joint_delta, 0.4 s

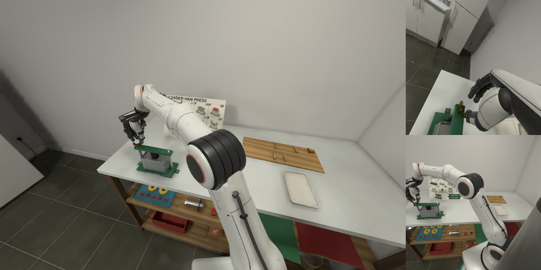R joints -34 30 64 -1 60 -42, 640 470 165, 0 0 -100, 59 80 0, 31, tips 20 43 176, 34 95 178, 9 95 178, -14 57 94, -31 55 84. Torso joints 403. Base. Camera 30 154 625, 81 -4 -59, -5 -100 0

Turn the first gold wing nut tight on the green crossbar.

R468464555480463569505t500494501r500500499l500500500 B500500500
